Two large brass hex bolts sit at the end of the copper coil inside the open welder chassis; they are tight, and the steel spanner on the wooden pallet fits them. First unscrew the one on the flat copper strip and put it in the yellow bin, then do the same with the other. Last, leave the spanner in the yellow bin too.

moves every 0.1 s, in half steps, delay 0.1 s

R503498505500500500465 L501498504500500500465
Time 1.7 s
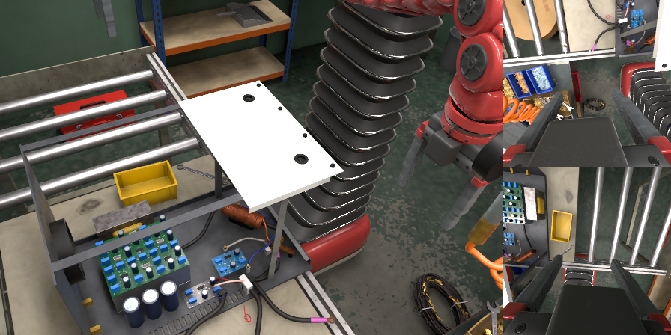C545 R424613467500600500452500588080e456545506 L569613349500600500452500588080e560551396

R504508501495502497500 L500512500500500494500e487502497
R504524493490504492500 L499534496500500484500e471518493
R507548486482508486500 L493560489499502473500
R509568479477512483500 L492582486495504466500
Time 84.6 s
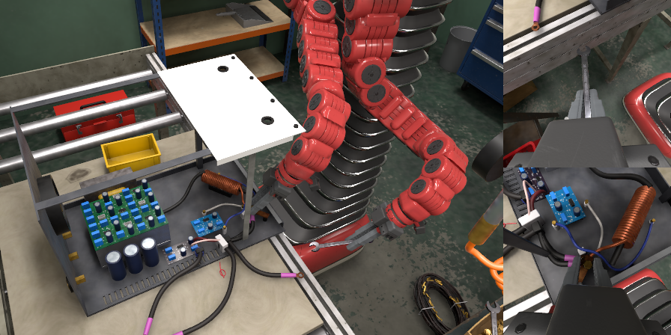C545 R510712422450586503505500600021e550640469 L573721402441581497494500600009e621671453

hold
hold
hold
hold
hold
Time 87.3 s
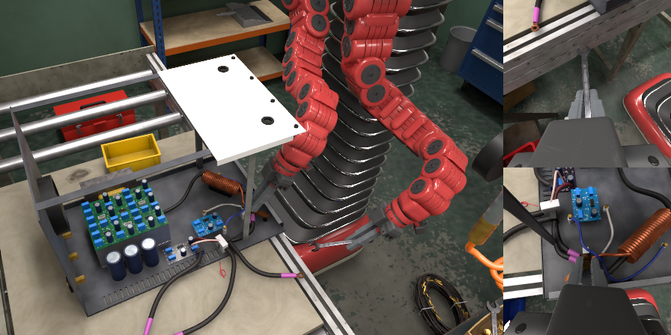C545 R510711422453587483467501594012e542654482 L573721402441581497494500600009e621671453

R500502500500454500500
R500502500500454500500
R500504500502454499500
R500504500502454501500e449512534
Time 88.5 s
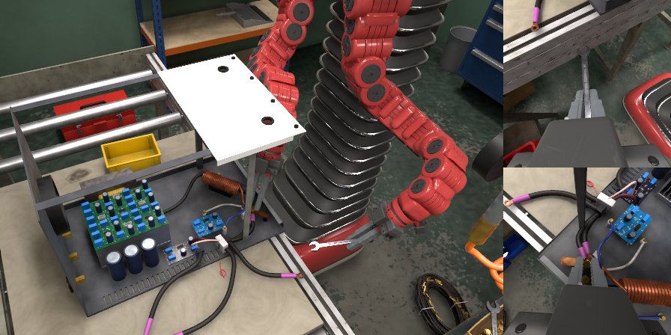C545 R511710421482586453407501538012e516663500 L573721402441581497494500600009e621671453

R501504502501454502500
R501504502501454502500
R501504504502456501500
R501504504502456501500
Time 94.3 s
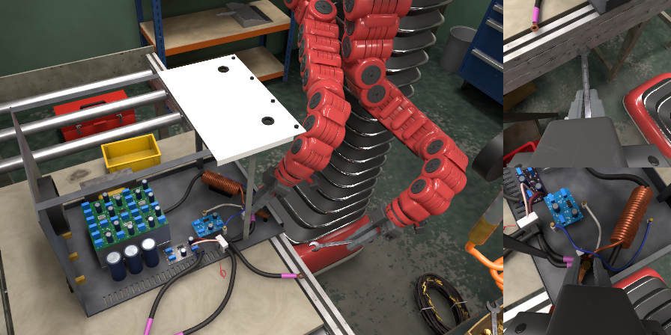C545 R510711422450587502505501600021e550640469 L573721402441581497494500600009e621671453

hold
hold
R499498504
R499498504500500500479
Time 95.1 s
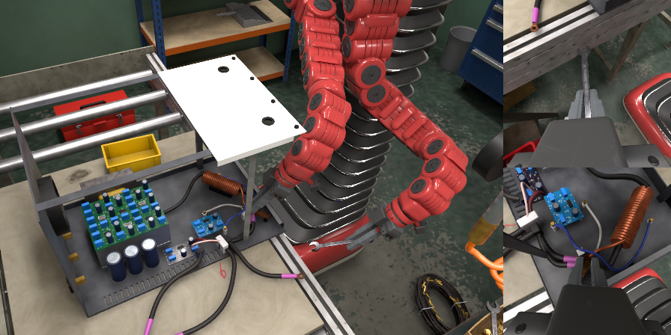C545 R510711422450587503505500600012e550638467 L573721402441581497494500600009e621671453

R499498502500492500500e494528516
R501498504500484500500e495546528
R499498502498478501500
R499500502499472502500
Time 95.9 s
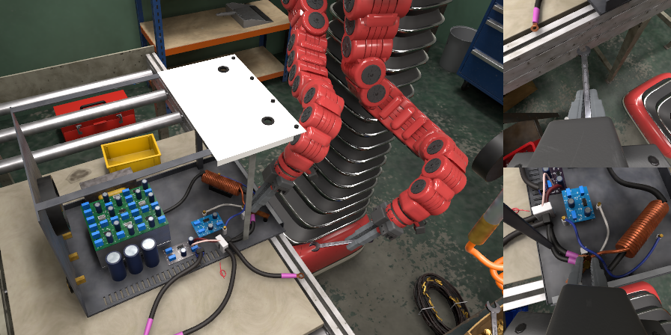C545 R510711422452587489479500598012e546652477 L573721402441581497494500600009e621671453

R498504501501454502500
R498504501501454502500
R500504500502454501500
R500504500502454501500e455518533
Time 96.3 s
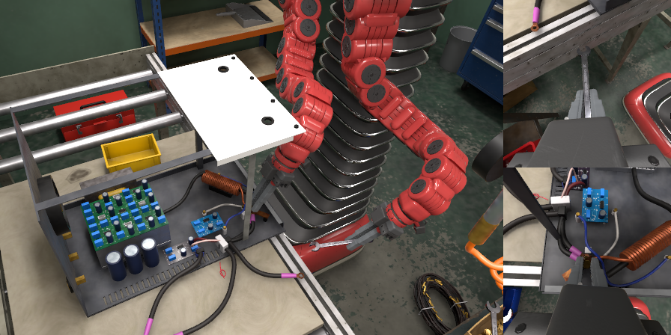C545 R510711421456586475452501588012e539660486 L573721402441581497494500600009e621671453

R500504500502454499500
R500504500500454500500
R500504500502454499500
R500504500502454501500
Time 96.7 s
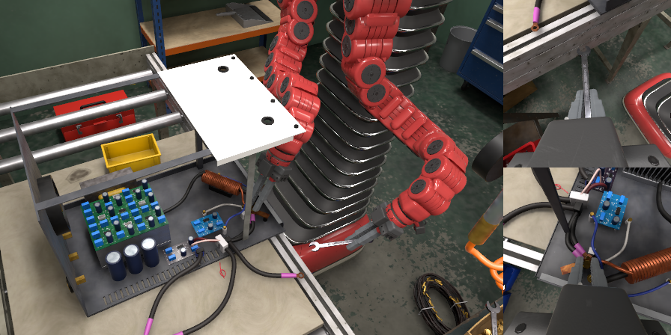C545 R510711421465587464430501571012e530664492 L573721402441581497494500600009e621671453

R501504498501454502500
R501504498501454502500
R502504499500454500500
R500504500500454500500
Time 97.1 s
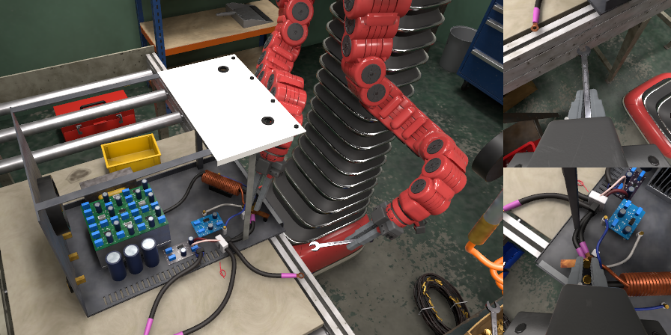C545 R511710421476587456413500549012e523666497 L573721402441581497494500600009e621671453

R500504500500454500500
R502504499501454502500
R502504499501454502500
R501504502501454502500
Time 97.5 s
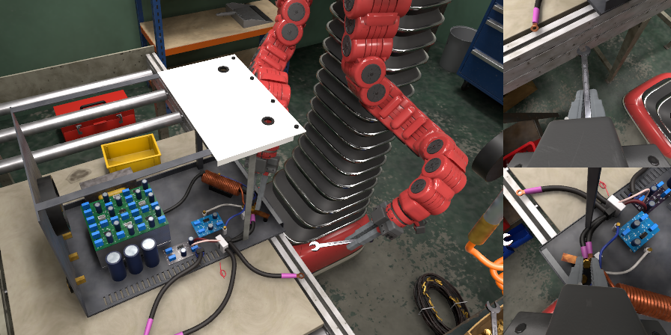C545 R511710421489586451402500522012e515667501 L573721402441581497494500600009e621671453

R501504502502454501500
R501504504502454501500
R501504504501456502500
R501504504501454502500
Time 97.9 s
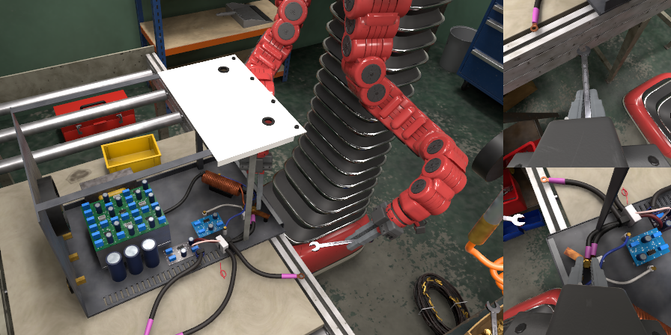C545 R511710421503587450400501494012e509666502 L573721402441581497494500600009e621671453

R501504504501454502500
R501504504501454502500
R501504504501456502500
R501504504501460502500
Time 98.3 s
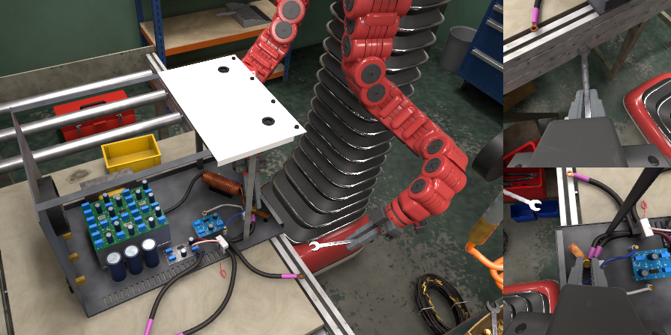C545 R512710421517586453406500467012e504665501 L573721402441581497494500600009e621671453

hold
R499502504501488502510
R499502504501496502509
hold
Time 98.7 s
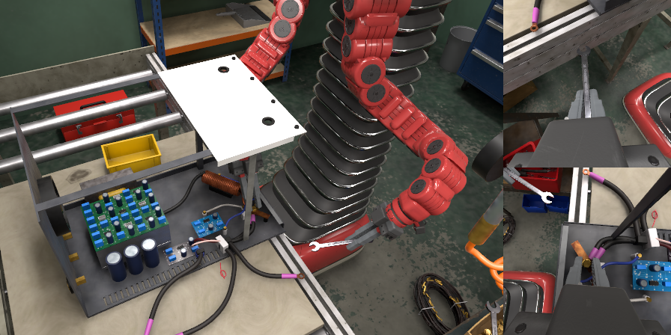C545 R512711421523587456412500453021e501663499 L573721402441581497494500600009e621671453

hold
R501496502500506500500
R501496502500522500500
R499496502500536500500
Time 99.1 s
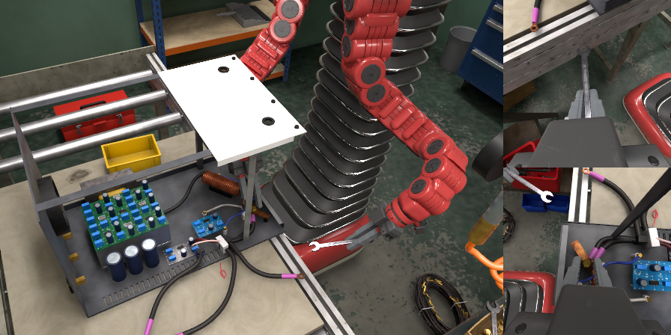C545 R512711421523587456411500455021e501663499 L573721402441581497494500600009e621671453

R499496502500544500500
R500496500498544501500
R500498500498544501500e523506508
R499500502500546500500
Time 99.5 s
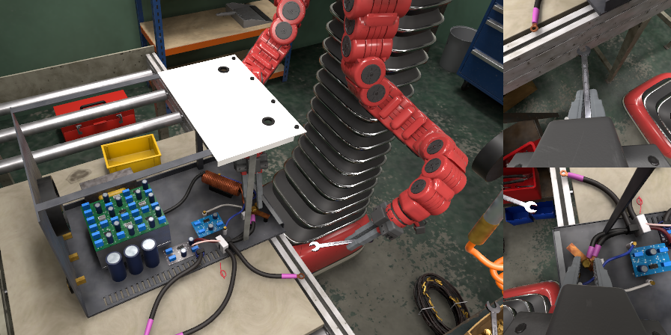C545 R511711421510587451402500479021e505665501 L573721402441581497494500600009e621671453

R499498502500546500500
R498496501500546500500
R498496501498546501500
R499498502498546501500
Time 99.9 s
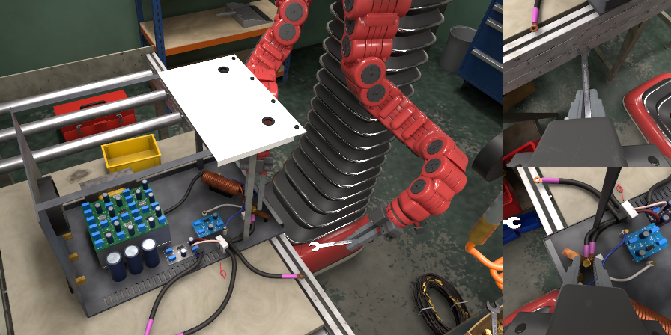C545 R511711421497587451400500507021e510666502 L573721402441581497494500600009e621671453

R499498504500544500500
R499500504501544502500
R499498504501546502500
R501498504500546500500
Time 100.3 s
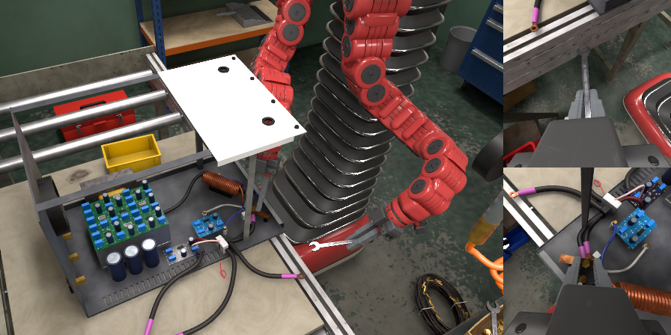C545 R511711421483587453406500534021e516667500 L573721402441581497494500600009e621671453

R501498502500546500500
R501498502500546500500
R499496504501546502500
R500498506501546502500
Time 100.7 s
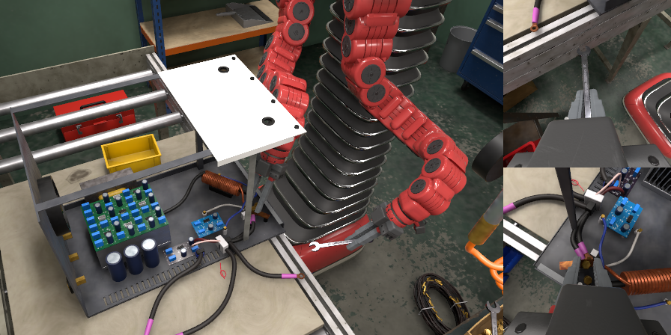C545 R510711421471587460419500559021e524666496 L573721402441581497494500600009e621671453

R500498506501546502500
R499496504500546500500
R499494502498546501500
R499496504500546500500
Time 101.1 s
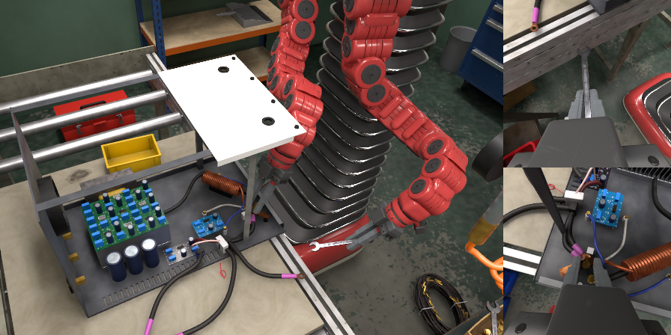C545 R510711421460587470439500580020e533663490 L573721402441581497494500600009e621671453

R502498506500544500500
R502496506500544500500
R501496504499544502500
R501496504501546502500
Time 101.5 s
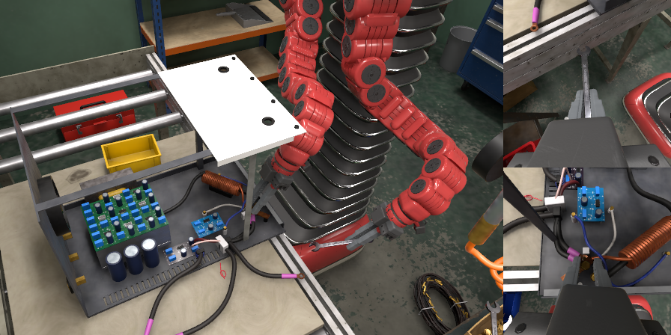C545 R510712422454587482464500593020e540659484 L573721402441581497494500600009e621671453

R501496504500546500500
R503496503500546500500
R502498506500546500500
R503494503498538501500e517426446
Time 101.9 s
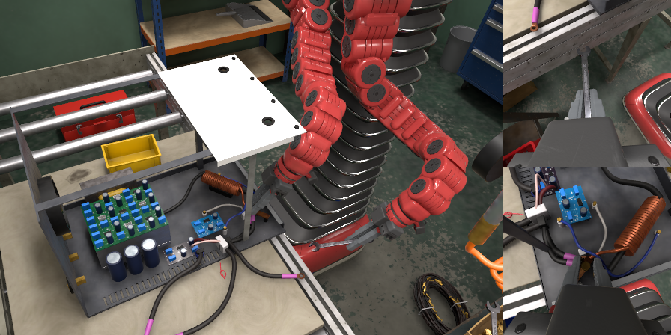C545 R510712422450586497492499600021e547649475 L573721402441581497494500600009e621671453

R503492503498524501500
hold
hold
R501494502499500498500
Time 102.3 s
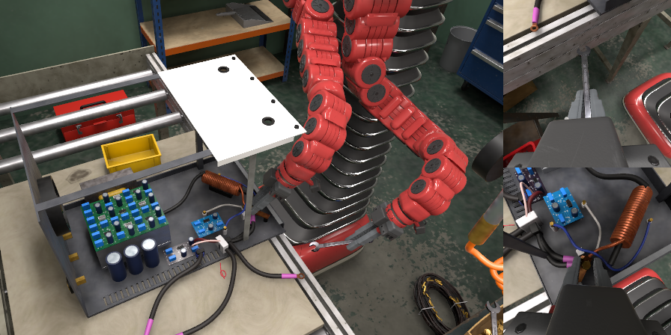C545 R510712422449586503506500600021e550640468 L573721402441581497494500600009e621671453

hold
hold
hold
R501496502498500501479
hold
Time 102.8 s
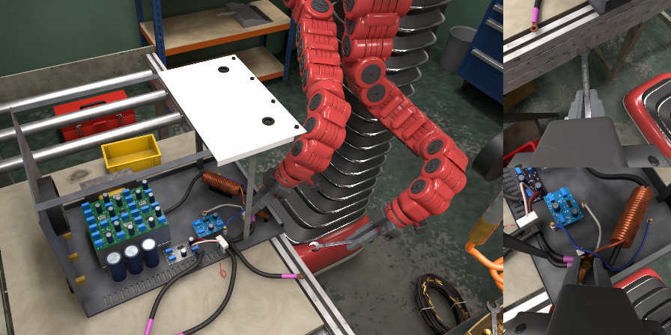C545 R510711422450587503506499600021e549639468 L573721402441581497494500600009e621671453

R501496502
hold
R501498502499496498500
R501498502499484498500e503520518
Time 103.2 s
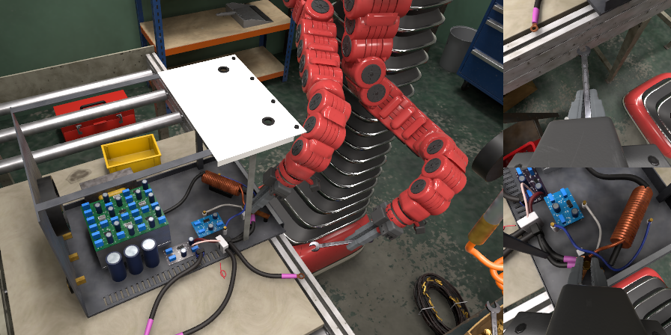C545 R510711422450587503506500600012e549640468 L573721402441581497494500600009e621671453

R501498502500470500500e503538541
R500496500499458502500
R500496500501454502500
R498498501501454502500
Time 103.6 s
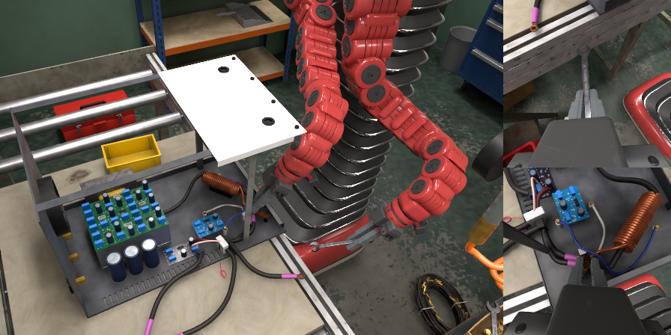C545 R510711421451587495491501600012e548647474 L573721402441581497494500600009e621671453

R498500501501454502500
R498502501501454502500
R498504501501454502500
R498504501502454499500
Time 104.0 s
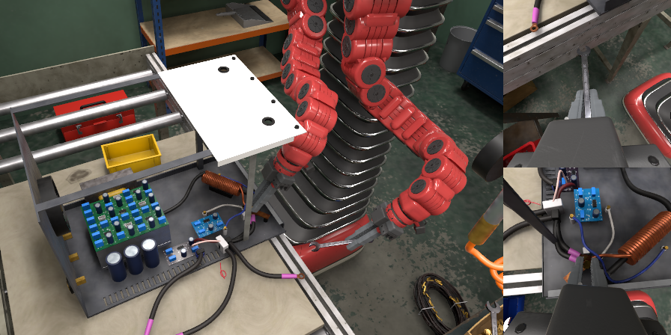C545 R510710421454587481463501593012e541657483 L573721402441581497494500600009e621671453

R499504502502454499500
R501504502502454499500
R500504500501454502500e451516534
R501504502501454502500
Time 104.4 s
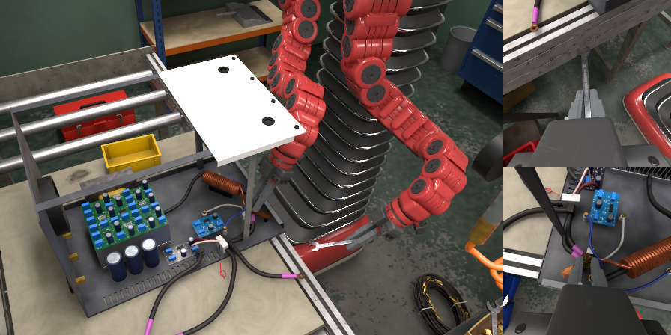C545 R510710421461587469439501579012e532662490 L573721402441581497494500600009e621671453

R501504502502454499500
R501504502502454499500
R501504502502454501500
R501504502501456502500
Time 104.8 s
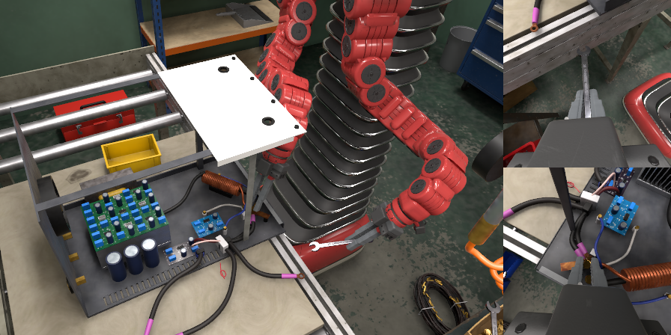C545 R511710421471587459419501559012e523664496 L573721402441581497494500600009e621671453

R501504502501456502500
R501504502500454500500
R501504502502454499500
R501504502502454501500
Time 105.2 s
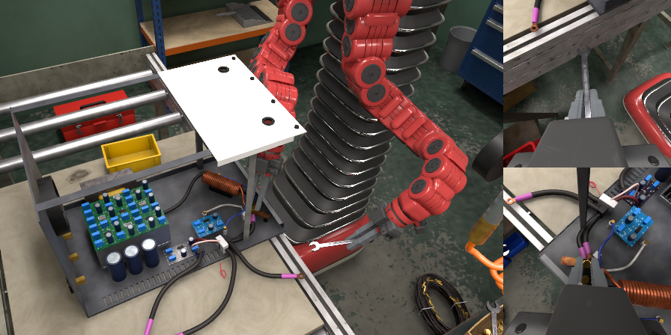C545 R511710420483586452406501534012e515665500 L573721402441581497494500600009e621671453

R501504502501454502500
R501504504501454502500
R501504504500454500500
R501504504502456501500
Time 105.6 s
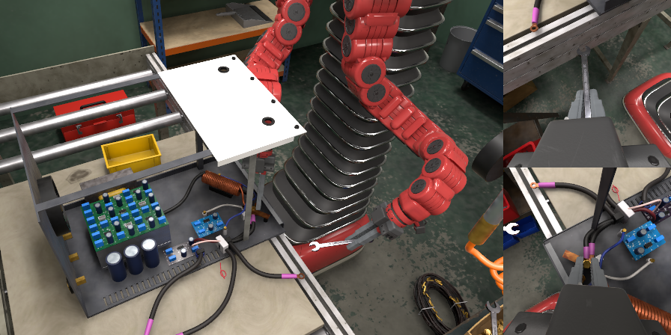C545 R511710420497586449400501506012e509665502 L573721402441581497494500600009e621671453

R501504504501456502500
R501504504501456502500
R501504504501454502500
R502504506502454501500
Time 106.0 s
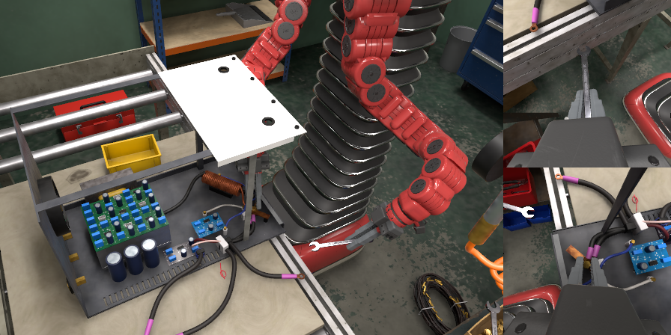C545 R512710420513586451403501475012e503664501 L573721402441581497494500600009e621671453

R500504506501456502500
R500504506501470502500
R499504504501486502510
R499504504
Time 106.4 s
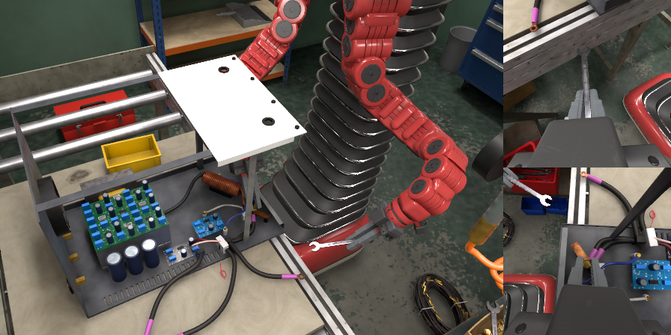C545 R512710420524586455411500454012e500662499 L573721402441581497494500600009e621671453

hold
R501502502500500500500
R501496502500502500500
R501494502500516500500
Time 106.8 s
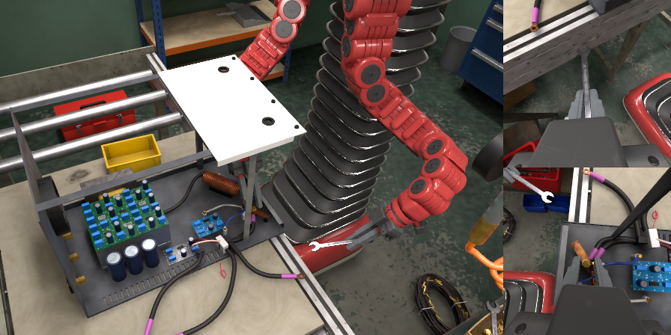C545 R512711421524587456412500453021e500662499 L573721402441581497494500600009e621671453

R501494502500530500500
R501496502500542500500
R498496501500546500500e517504516
R499498502500546500500
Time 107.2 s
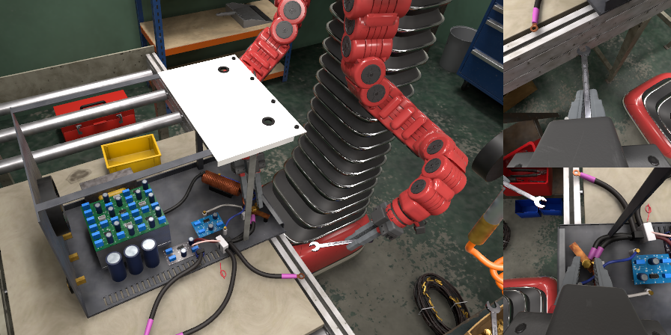C545 R512710421517587453406500466022e502663501 L573721402441581497494500600009e621671453

R499500502500544500500
R501500502500544500500
R499498502500546500500
R497498503500546500500
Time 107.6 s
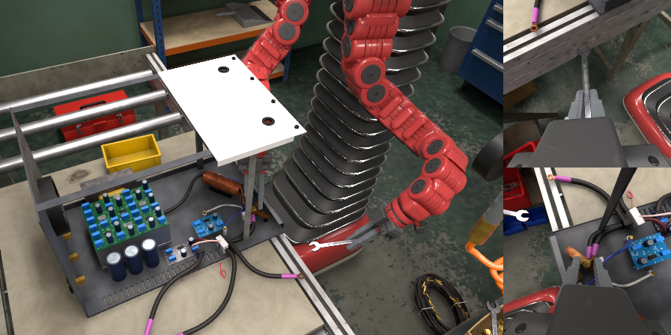C545 R511711420504587450400500494022e506664502 L573721402441581497494500600009e621671453

R499498502498546501500
R499498502498546501500
R499498502500546500500
R499498502500546500500
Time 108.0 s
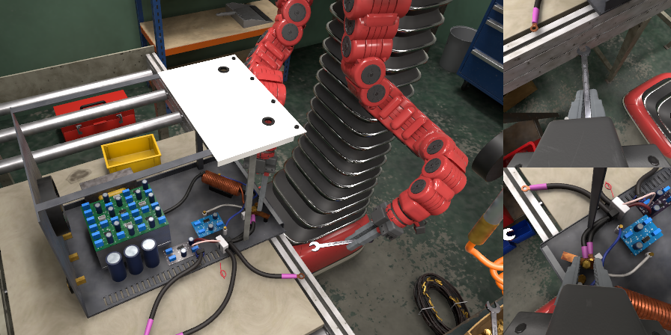C545 R511711420489586451402501522021e512665501 L573721402441581497494500600009e621671453

R499498504501546502500
R501498504501546502500
R501496504501544502500
R499496502500544500500
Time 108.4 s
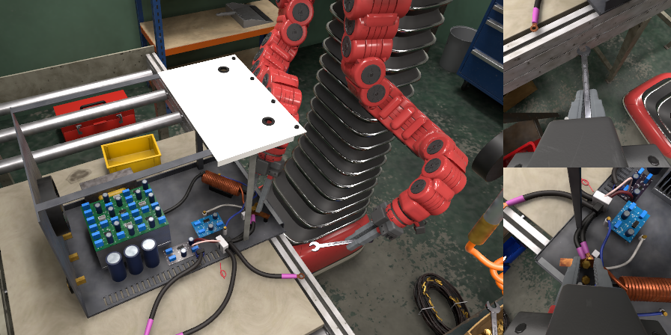C545 R511711421476587456413500549021e520665498 L573721402441581497494500600009e621671453

R499496504500546500500
R497498505500546500500
R500498506501546502500
R500498506501546502500
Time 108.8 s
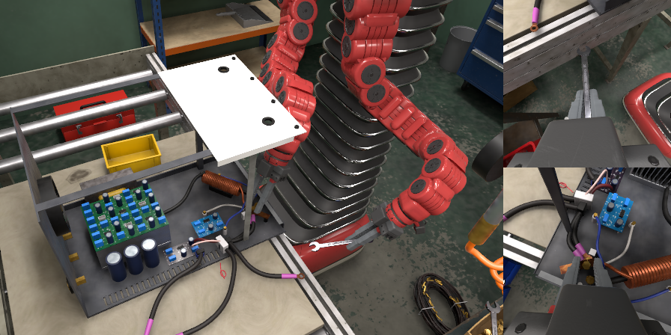C545 R510711421464587466432501573021e530662491 L573721402441581497494500600009e621671453

R501496504500546500500
R501496504500546500500
R502498506500546500500
R502496506500546500500e553452459
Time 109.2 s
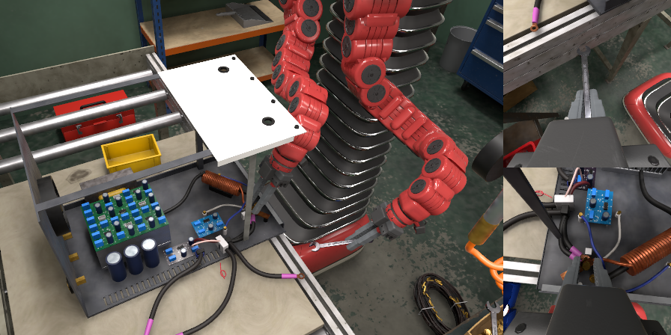C545 R510711421457587476452500588021e537659486 L573721402441581497494500600009e621671453

R502496506500544500500
R502496506500546500500
R502498506500546500500
R503498505500544500500e536428439
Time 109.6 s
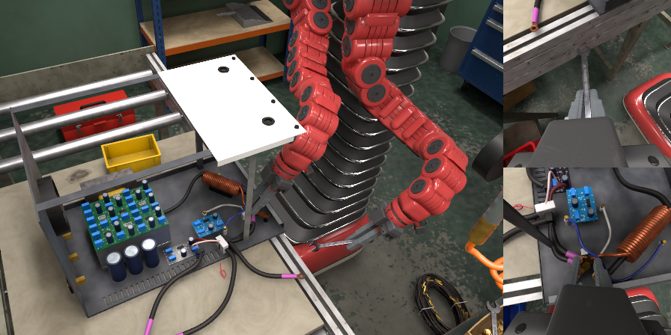C545 R509711421452587489479500598022e546650478 L573721402441581497494500600009e621671453

R503496505500542500500e511434441
R503494503498528501500
R500492500
hold
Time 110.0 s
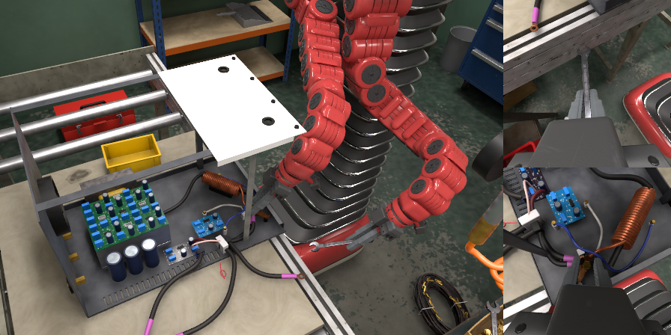C545 R510712422450587502504500600022e550640469 L573721402441581497494500600009e621671453

hold
R501496504 L501498502
hold
hold
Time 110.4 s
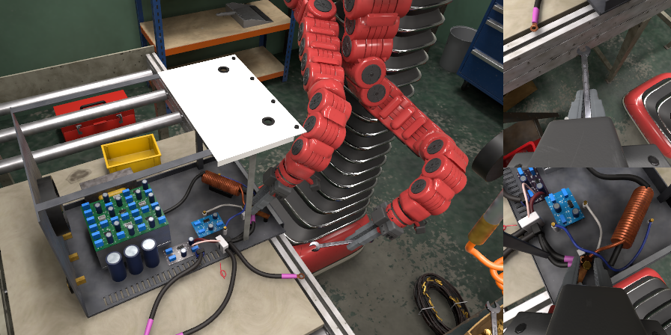C545 R510711422450587502505501600022e550639468 L573721402441581497494500600009e621671453

hold
hold
L501496502
R502496501
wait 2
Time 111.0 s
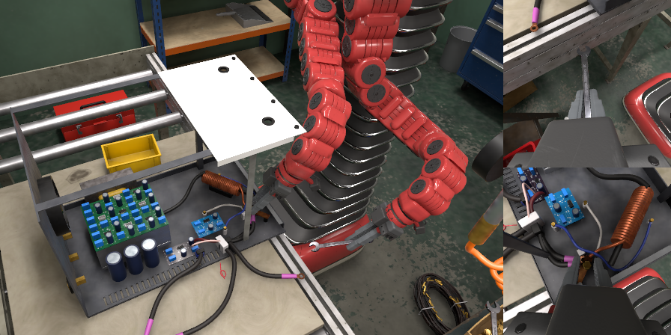C545 R510711422450587502505500600022e550639468 L573721402441581497494500600009e621671453

hold
R499498504
R499500504502502499478
hold
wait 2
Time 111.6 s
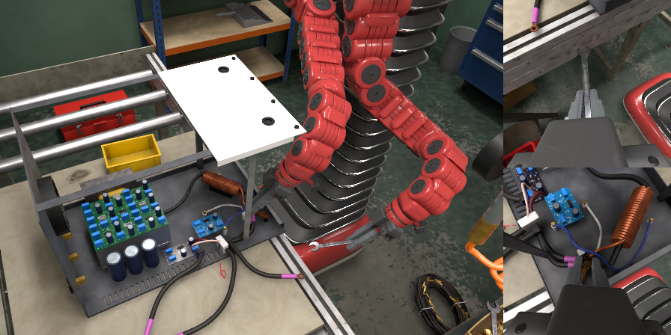C545 R510711422450587503506499600012e550637467 L573721402441581497494500600009e621671453

R499498502498498501500
R499498502498490501500e499538519
R501498502500482500500
R501498502500478500500
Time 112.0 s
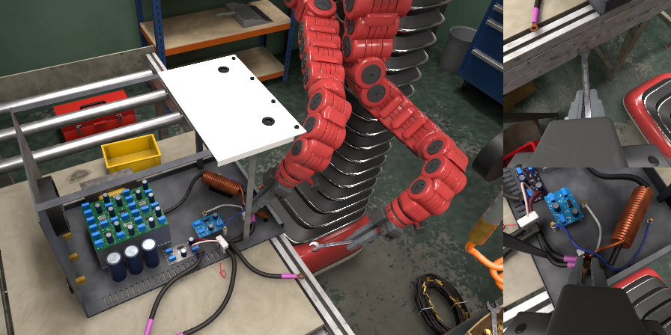C545 R510711422450587502504500600012e550639468 L573721402441581497494500600009e621671453

R499500502500474500500
R499500502498466501500
R498500501501460502500
R498502501501456502500
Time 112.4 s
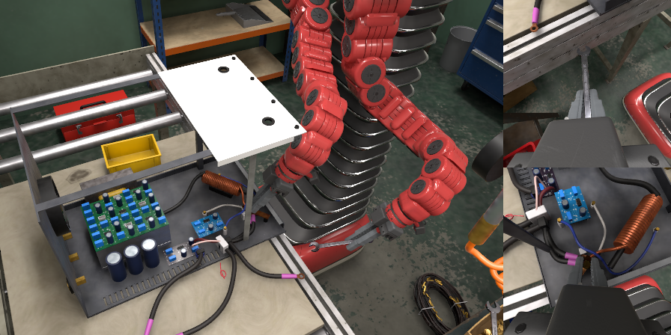C545 R510711421451587494488500599012e547649475 L573721402441581497494500600009e621671453

R498504501501454502500
R498504501500454500500
R498504501500454500500
R498504501502454499500
